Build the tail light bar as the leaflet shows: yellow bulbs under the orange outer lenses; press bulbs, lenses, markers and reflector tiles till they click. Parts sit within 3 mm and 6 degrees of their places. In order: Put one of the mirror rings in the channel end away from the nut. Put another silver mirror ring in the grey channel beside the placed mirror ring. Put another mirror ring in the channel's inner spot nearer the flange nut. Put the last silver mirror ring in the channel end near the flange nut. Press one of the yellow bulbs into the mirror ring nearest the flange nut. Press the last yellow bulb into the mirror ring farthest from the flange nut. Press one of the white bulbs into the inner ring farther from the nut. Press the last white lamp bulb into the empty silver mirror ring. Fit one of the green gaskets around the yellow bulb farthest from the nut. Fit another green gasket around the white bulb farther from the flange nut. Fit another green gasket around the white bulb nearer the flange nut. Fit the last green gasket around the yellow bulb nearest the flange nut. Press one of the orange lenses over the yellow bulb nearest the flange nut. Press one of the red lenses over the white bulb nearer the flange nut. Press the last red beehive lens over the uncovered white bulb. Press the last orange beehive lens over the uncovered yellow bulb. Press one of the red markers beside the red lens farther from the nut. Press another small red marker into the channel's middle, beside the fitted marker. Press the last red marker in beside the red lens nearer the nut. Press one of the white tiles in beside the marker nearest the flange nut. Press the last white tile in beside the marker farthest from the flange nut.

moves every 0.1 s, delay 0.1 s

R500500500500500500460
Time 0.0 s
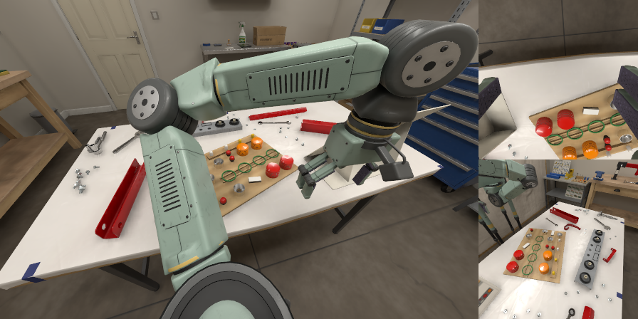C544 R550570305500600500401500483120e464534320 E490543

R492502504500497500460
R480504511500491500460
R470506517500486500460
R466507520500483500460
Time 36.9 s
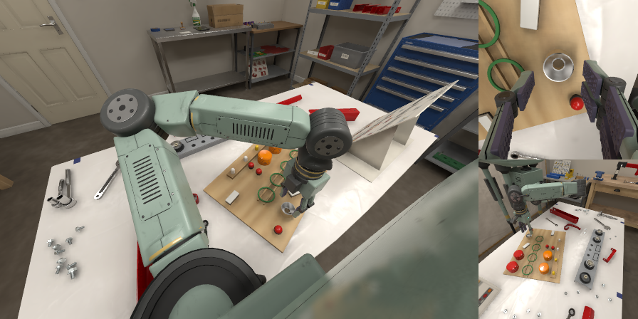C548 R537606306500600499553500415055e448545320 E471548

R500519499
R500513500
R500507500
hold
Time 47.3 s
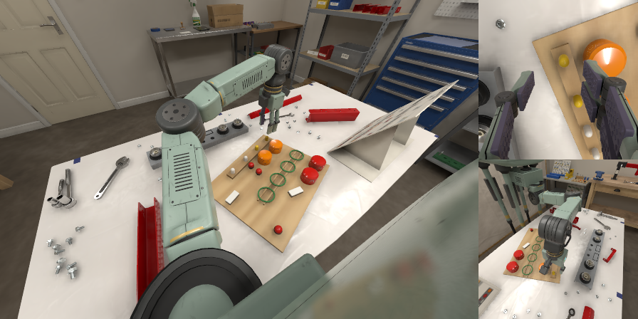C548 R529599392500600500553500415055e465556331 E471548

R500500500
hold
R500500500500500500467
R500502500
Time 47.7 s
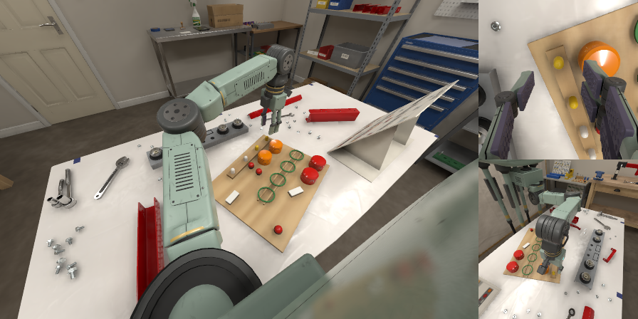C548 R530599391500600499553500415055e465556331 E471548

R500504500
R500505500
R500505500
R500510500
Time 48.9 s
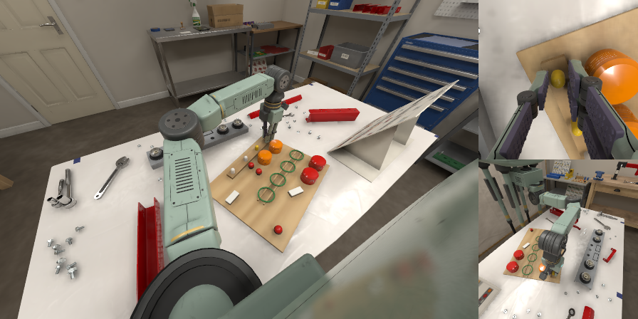C548 R530613391500600499553500415022e463562331 E471548

R500499500501500500478
hold
hold
hold
hold
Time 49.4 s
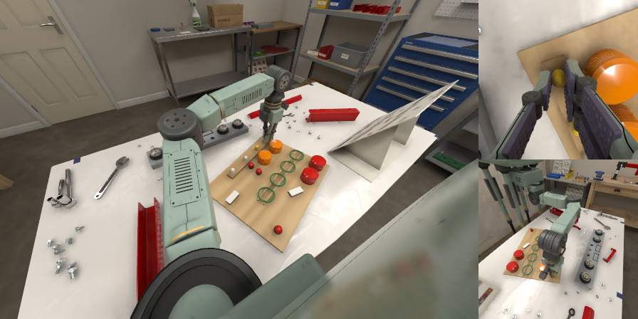C548 R530613391500600500553500415014e463562331 E471548

hold
hold
hold
R500499500
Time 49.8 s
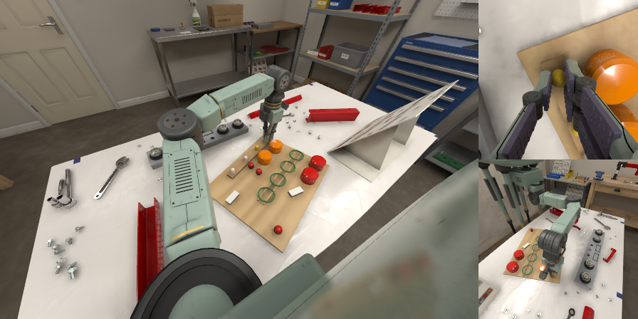C548 R530613391500600500553500415013e463562331 E471548

R500490500e501499500
R499478501
R496467503
R491462507
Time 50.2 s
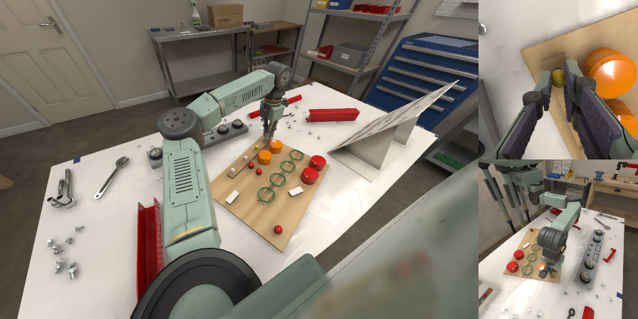C548 R530608391500600500553500415013e463561331 E471548

R480469515
R470482523
R464492529
R462498530500500500500
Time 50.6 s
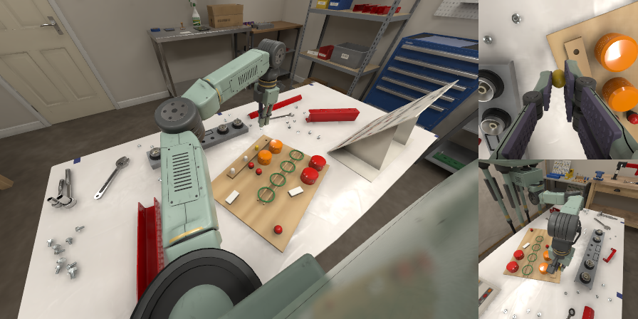C548 R521595398500600500553500415013e465555330 E471548

R462500530
R462502530
R467506526
R474510521
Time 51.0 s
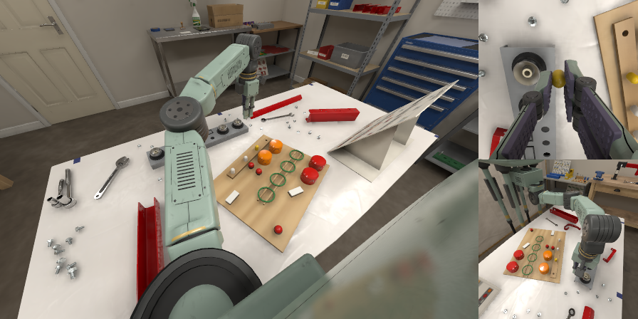C548 R505595411501600499553499415013e468555331 E471548

R484514514
R492517508
R497511503
R499503501
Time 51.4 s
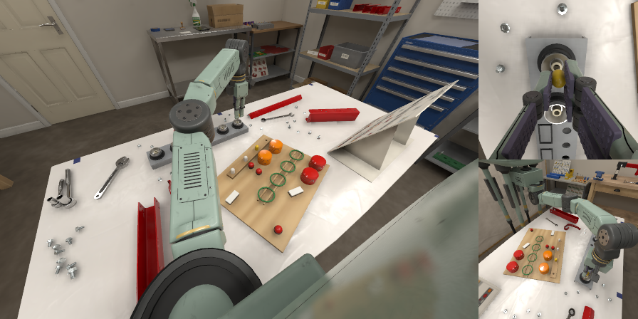C548 R497600417500600500553500415013e471558332 E471548

hold
hold
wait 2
R501500499
hold
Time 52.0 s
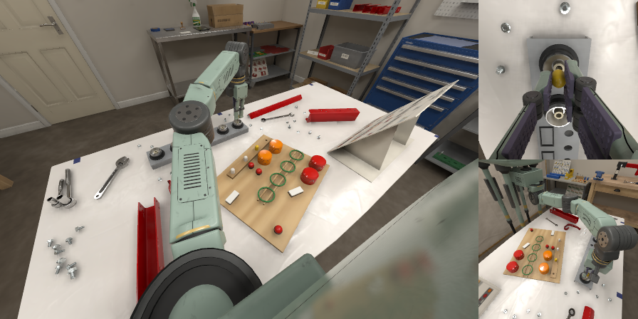C548 R496601417500600500553500415013e470558332 E471548

hold
hold
R500503500
R500506500
R499507500
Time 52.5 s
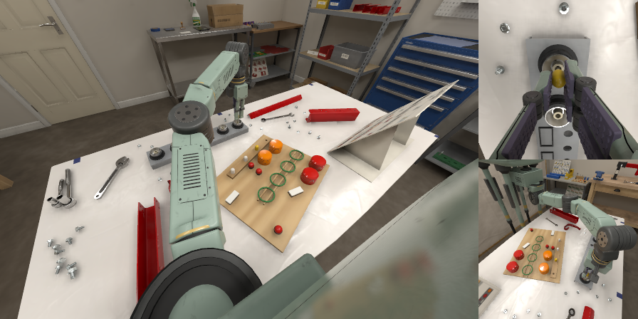C548 R496602417500600500553500415013e470558332 E471548

R499505500
R500504500
R500504500
R500503500
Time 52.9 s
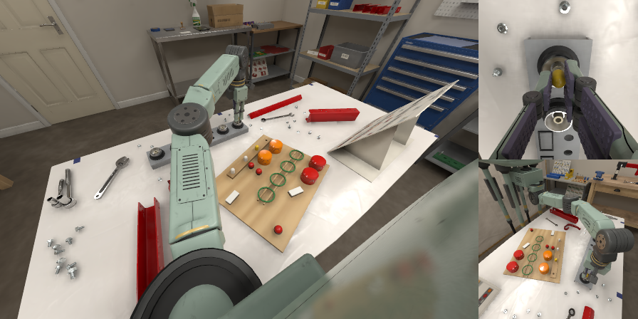C548 R496604417500600500553500415013e469559332 E471548

hold
hold
R500506500
R500511500
